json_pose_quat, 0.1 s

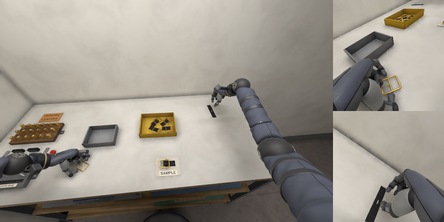R 726 -297 74, -3 11 -99, 99 13 -1, 12, tips 15 27 124, 16 66 125, 6 44 74, -10 40 66, -22 39 60. L 365 394 -3, -17 -39 -91, -91 42 0, 27, tips 17 -17 107, 16 -76 108, 6 -44 74, -10 -40 66, -21 -39 59. Base. Head 0 46. Camera 129 -1 618, 69 0 -72, 0 -100 0
{"right": {"position": [0.726, -0.297, 0.074], "rotation": [0.045, -0.659, -0.750, -0.033], "gripper": 0.012, "thumb": [0.015, 0.027, 0.124], "index": [0.016, 0.066, 0.125], "middle": [0.006, 0.044, 0.074], "ring": [-0.010, 0.040, 0.066], "little": [-0.022, 0.039, 0.060]}, "left": {"position": [0.365, 0.394, -0.003], "rotation": [0.181, 0.527, -0.822, 0.118], "gripper": 0.027, "thumb": [0.017, -0.017, 0.107], "index": [0.016, -0.076, 0.108], "middle": [0.006, -0.044, 0.074], "ring": [-0.010, -0.040, 0.066], "little": [-0.021, -0.039, 0.059]}, "base": [0.000, 0.000, 0.000], "head": [0.001, 0.804]}

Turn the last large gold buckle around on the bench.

{"right": {"position": [0.727, -0.296, 0.073], "rotation": [0.046, -0.659, -0.750, -0.032], "gripper": 0.013, "index": [0.015, 0.067, 0.125], "little": [-0.021, 0.039, 0.059]}, "left": {"position": [0.365, 0.395, -0.006], "rotation": [0.182, 0.528, -0.821, 0.118], "gripper": 0.028, "thumb": [0.015, -0.017, 0.107], "index": [0.016, -0.077, 0.108], "ring": [-0.010, -0.040, 0.065]}}
